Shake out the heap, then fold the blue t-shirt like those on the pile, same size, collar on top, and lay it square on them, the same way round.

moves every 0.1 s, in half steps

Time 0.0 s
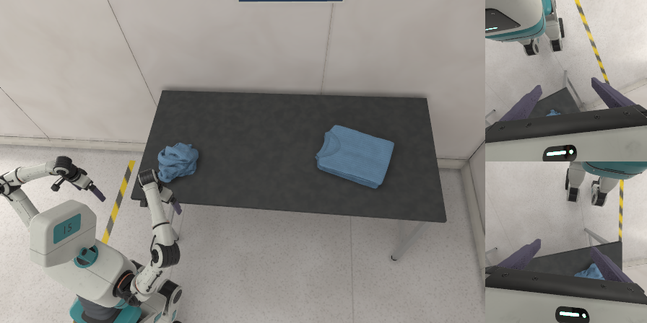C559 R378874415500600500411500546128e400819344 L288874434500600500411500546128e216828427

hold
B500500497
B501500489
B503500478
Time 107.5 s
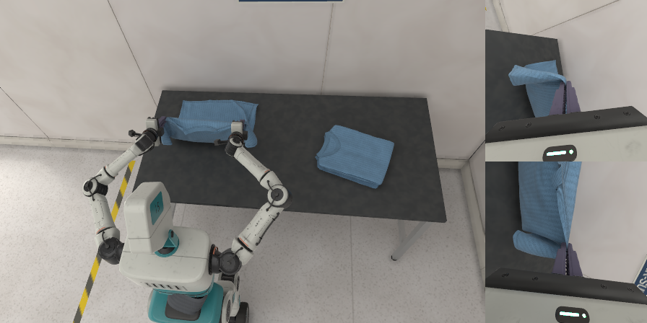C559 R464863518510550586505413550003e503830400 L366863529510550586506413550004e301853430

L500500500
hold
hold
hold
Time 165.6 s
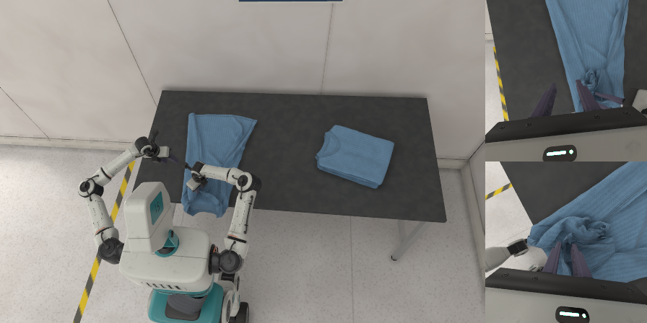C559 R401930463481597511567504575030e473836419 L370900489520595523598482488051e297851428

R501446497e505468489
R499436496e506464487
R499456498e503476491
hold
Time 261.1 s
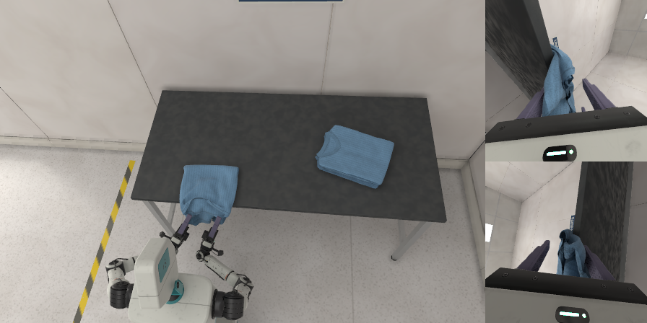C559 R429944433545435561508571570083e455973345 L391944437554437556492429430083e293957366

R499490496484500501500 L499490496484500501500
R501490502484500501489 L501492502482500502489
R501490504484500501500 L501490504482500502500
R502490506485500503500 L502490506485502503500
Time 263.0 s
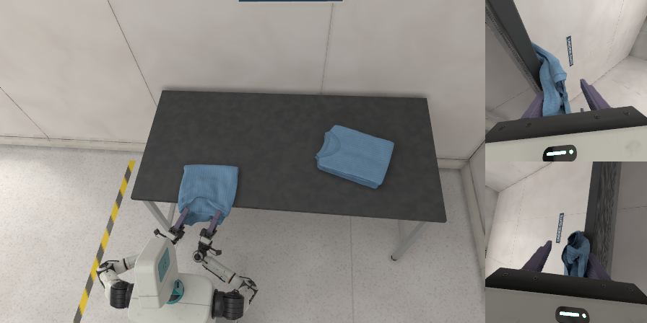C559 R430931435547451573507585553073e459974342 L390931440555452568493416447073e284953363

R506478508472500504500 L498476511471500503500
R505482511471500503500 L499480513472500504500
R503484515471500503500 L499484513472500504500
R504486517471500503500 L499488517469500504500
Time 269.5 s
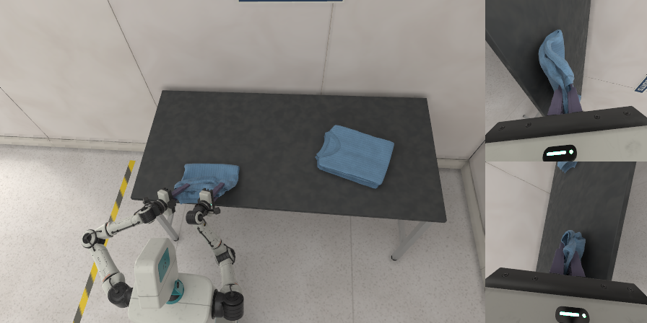C559 R435910457539545581499587451009e435945376 L392909457556541573501413548008e285904389

hold
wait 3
R500496500 L500498500
R500490500e501490502 L500490500e500492500
R500480500e500480500 L500480500e500480500
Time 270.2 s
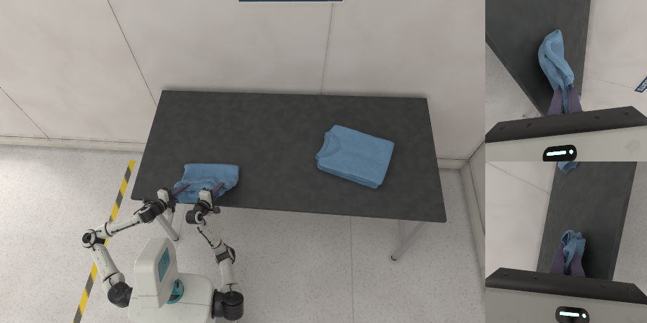C559 R435908457539545581499587451009e435944376 L392908457556541573500413548008e285903389

R500470500e500470500 L499470498e500470500
R499462498e500462500 L499462498e500462500
R499454498e499454503 L500454500e500456500
R500448500e498450504 L502448499e501452502
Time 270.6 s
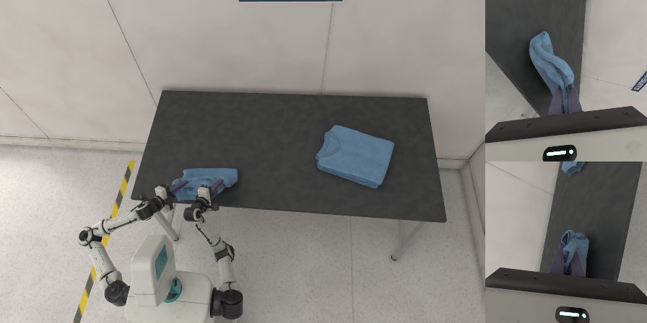C559 R435899457539545581499587451009e435935377 L392899457556541573501413549008e285895389

R500452500e498452504 L502452499e501454502
R500458500e500458500 L500458500e500458500
R500458500e500458500 L500456500e500458500
R500460500e500460500 L500458500e500458500
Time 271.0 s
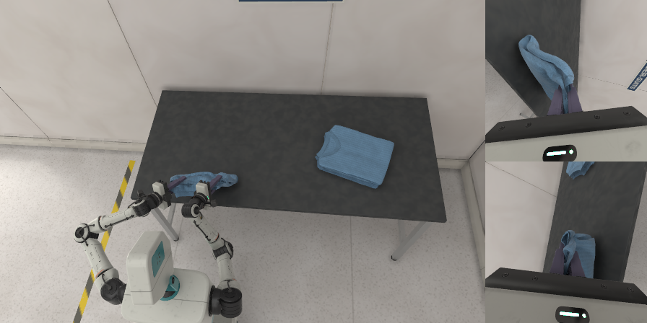C559 R435889457539545580499587451009e435925377 L392888457556541573501413549008e285885389

R500460500e500460500 L500460500e500460500
R500458500e500458500 L498458501e500460500
R500456500e500456500 L500456500e500458500
R500456500e500456500 L500458500e500456500
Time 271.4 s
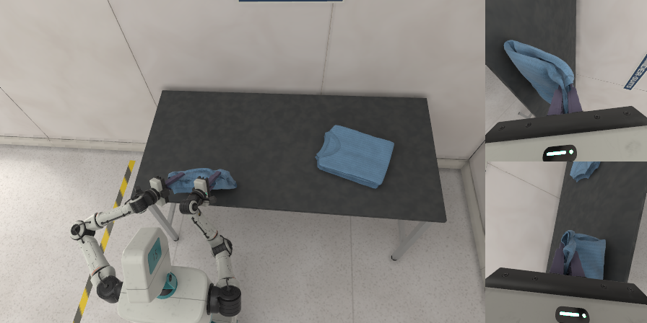C559 R435879457539545580499587451009e435916377 L392879457556541573501413549008e285876389

R500458500e500458500 L500458500e500456500
R500458500e500458500 L499458498e500458500
R500460500e500458500 L499460498e500458500
R500460500e500460500 L500460500e500458500
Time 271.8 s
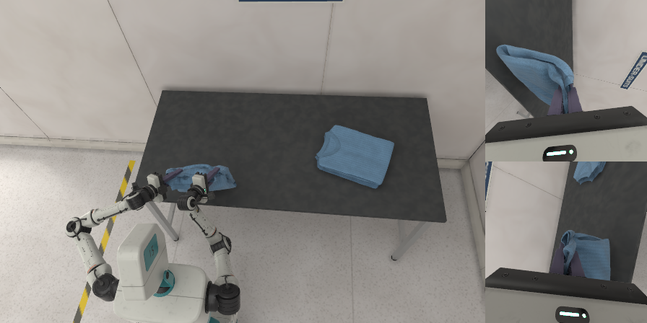C559 R435870457539545580499587451009e435906377 L392870457555541573501413549008e285866389

R500460500e500460500 L500458500e500460500
R502460499e500460500 L500460500e500460500
R500460500e500460500 L500460500e500460500
R500460500e500460500 L500460500e500460500
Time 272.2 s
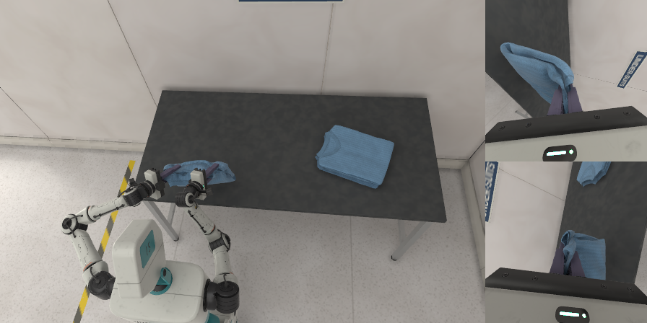C559 R435861457539545580499587451009e435898377 L392861457556541573501413549008e285857389

R500462500e500460500 L500462500e500460500
R500468500e501466497 L500468500e499464498
R500478500e501474494 L500478500e499472498
R500488500e502486496 L499490498
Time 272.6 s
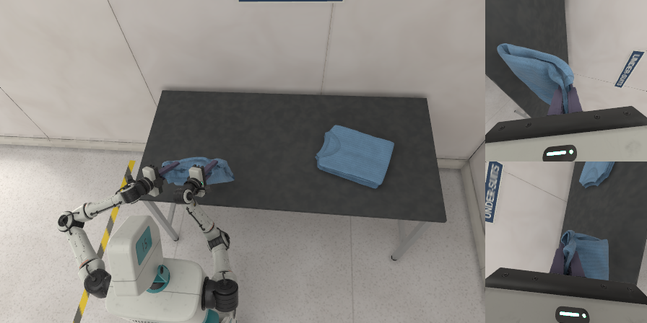C559 R435855457539545581499587451009e435890376 L392855457556541573501413549008e285849389

hold
L500498500
hold
hold
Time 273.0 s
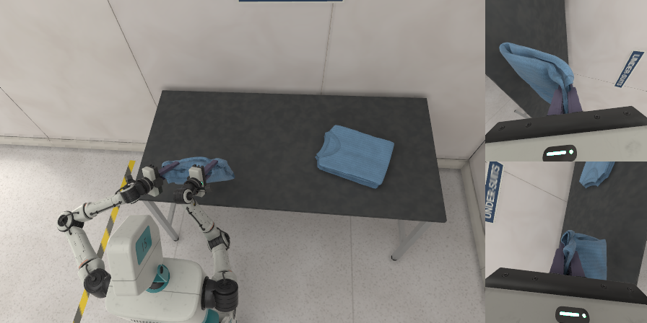C559 R435855457539545581499587451009e435890376 L392855457556541573501413549008e285849389

hold
hold
hold
hold
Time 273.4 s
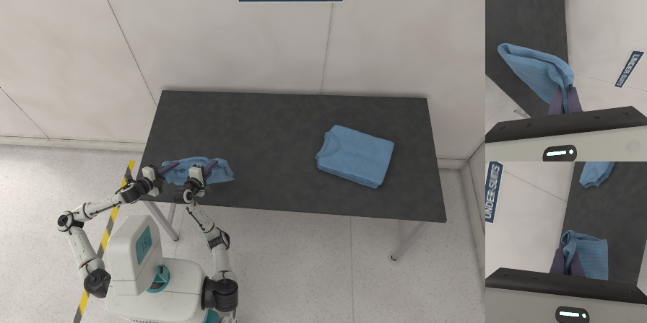C559 R435855457539545580499587451009e435890376 L392855457556541573501413549008e285849389

hold
L500500500
hold
hold
R506500513494490499500 L508500497494490499500
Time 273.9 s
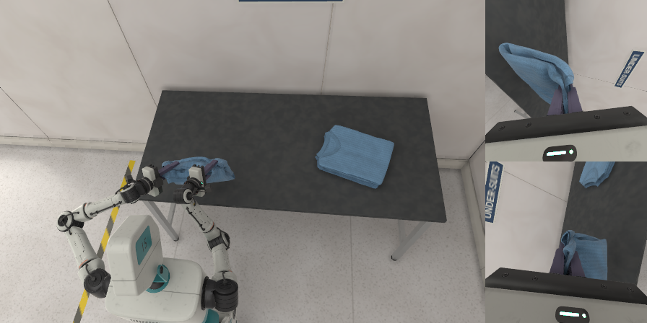C559 R435855457538545581500587451009e435890376 L392855457555541573500413549008e285849389

R513500527489482498500 L517500496489482498500
R517500529489478498500 L522498493489478498500
R517500525489478498500 L522500490489478498500
R516498521489478498500 L522500486489478498500
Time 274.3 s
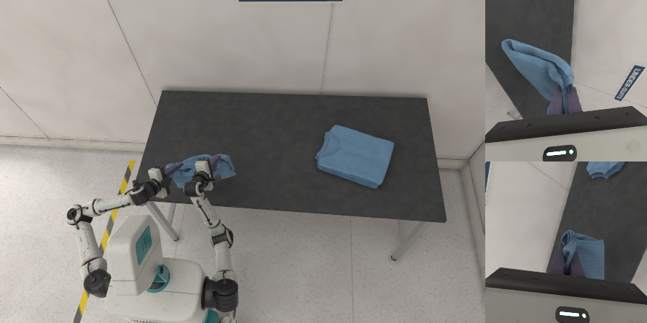C559 R438855463525552581510582444009e439887379 L397855455544547577490418556008e294847395

R517498518488478496500 L521500484486478497500
R516498513488478496500 L524498482486478497500
R516500509489478498500 L524498479489478498500
R516498506489478498500 L526498478489478498500
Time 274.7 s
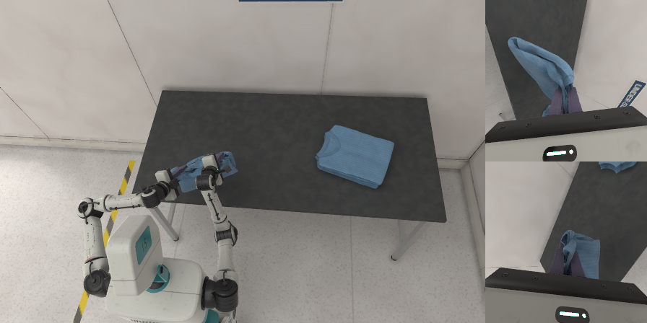C559 R442855466513559580522577440009e444883382 L402855451531553579478423560008e307842400

R517498503488478496500 L528498477488478496500
R518498502488480496500 L527498475488478496500
R519498497489480498500 L528498474488478496500
R521496491488480493500 L531498470486482493500
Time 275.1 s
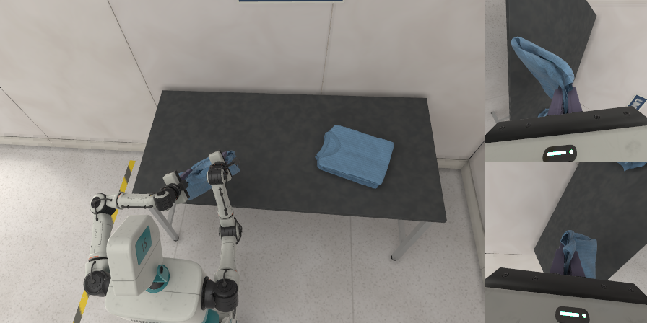C559 R446854466502566575534570437009e449879384 L408854445520560578466430563008e322838403

R522494486489484491500 L533498463483484489500
R520492479489486491500e592470504 L533496456485486488500e549482498
R522494471488486489500e641458495 L534496451485488488500e539466493
R529500464486486490500e633450486 L538494446485488488500e537452490
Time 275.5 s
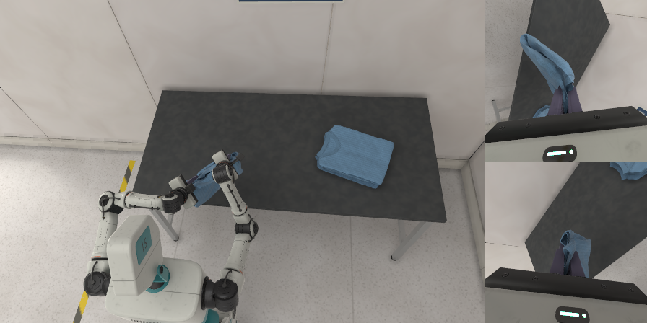C559 R451853461501572569546561436009e467872385 L416854435518567572453441566008e333834402

R526498459486484493500e608450478 L538494441484486487500e541446485
R525496455486484493500e590450476 L538494438481486486500e540444481
R527496453484484491500e576450473 L541494439481486486500e539446476
R527496458484486491500e563452475 L542494443484486487500e538448475
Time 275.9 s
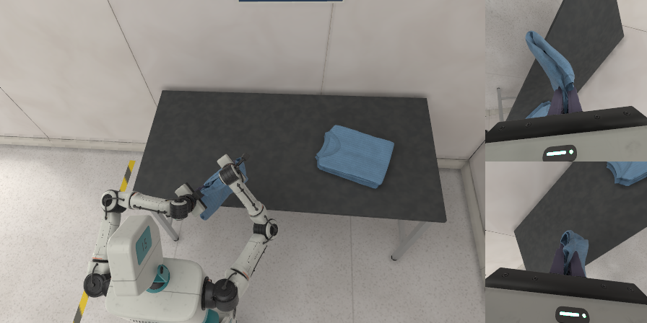C559 R457852451498579561558551436009e488861380 L425852422517574565440455566008e342821398

R528496462486486490500e551456476 L541496446484486487500e537456476
R525498469486484490500e539462479 L538498456483486485500e534470480
R522500478486484490500e529464483 L538498467483486485500e528476481
R523500487487486487500e520466487 L538500477483488485500e521488488
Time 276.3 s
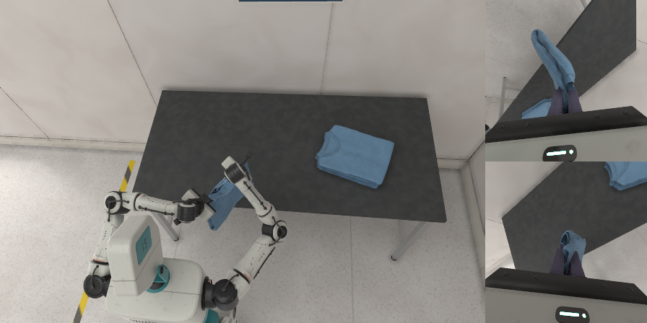C559 R462852445498585552568539439009e497853375 L434852413518580557429470564008e350814393

R523500492488490486500e515468490 L537500483485490481500
R523502494490490485500e512470492 L536500488487490477500
R522502497491490482500e507470493 L537500487487492477500
R521500496492492484500e509468492 L537500487487492477500
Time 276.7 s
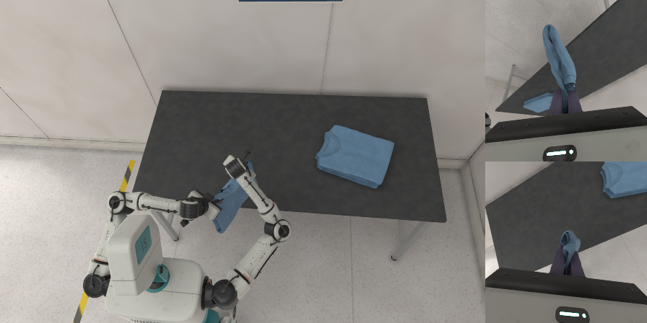C559 R468852444505589546577526441008e500846373 L442852410527582550421488561008e353815393

R523500494492492484500e506470494 L536500488487492477500
R524500496490490485500e502474496 L534500489487492477500
R522500497489490483500e503472493 L534500489487492477500
R519500497491492482500e503474493 L535500491487492477500
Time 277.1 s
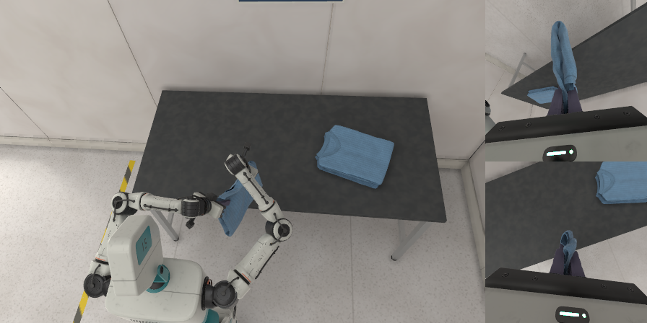C559 R473853443513591539583512446008e501839372 L450853408537581544417508556008e354819394

R519500497492492484500e501474494 L532500491487492477500
R519502497490490485500e501476494 L532502491486492478500
R521502498490490485500e496478501 L532502491486492478500
R519500499491492482500e496478498 L531502492487490477500
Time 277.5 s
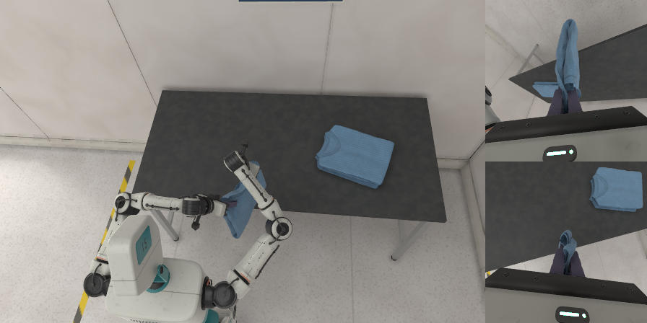C559 R477853443521592534587498451008e501834371 L457853406548579539417527548008e355823395

R516502499491492482500e494480499 L529502493488490479500
R516502499492490484500e494482502 L527502494488492479500
R517502501490490485500e492484503 L527502494487492477500
R517502503490490485500e491484504 L526502495487492477500
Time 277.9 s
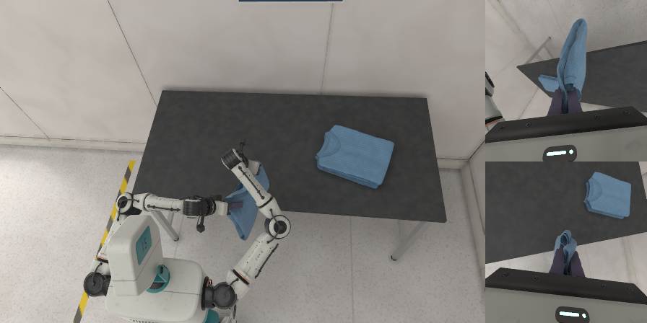C559 R481854443530591529589483458008e499830371 L463854404558574535419544539008e355828397

R514502503491490482500e493484500 L526502495487492477500
R514504503491492482500e491480501 L524504496487492477500
R512504504492492484500e489478502 L523506494486492478500
R508502504493494490500e493484500 L515504497490494485500
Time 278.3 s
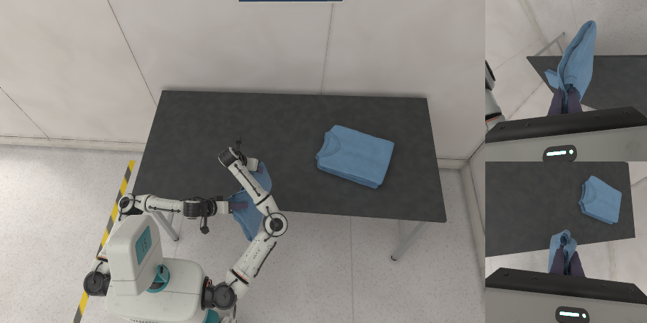C559 R484854444540588525589470465008e497826371 L468855403567567532426560529008e354834399

R504500502497496495500 L506500498
hold
L499500498499500498500
hold
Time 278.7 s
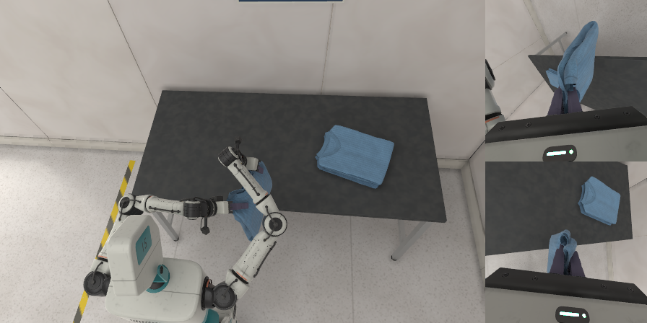C559 R484854444540588525589469467008e497825371 L468855403568566532426562528008e354835399

hold
hold
hold
hold
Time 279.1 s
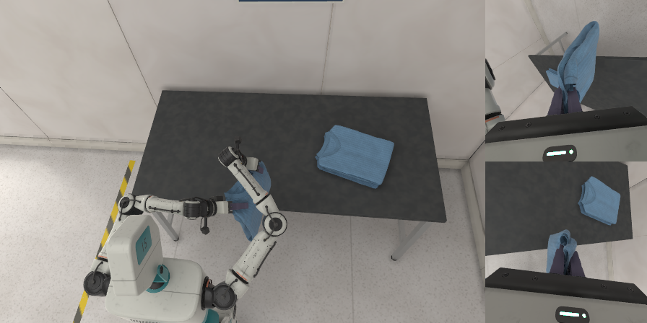C559 R484854444540588525589469466008e497825371 L468855403568566532426562528008e354835399

hold
hold
hold
hold
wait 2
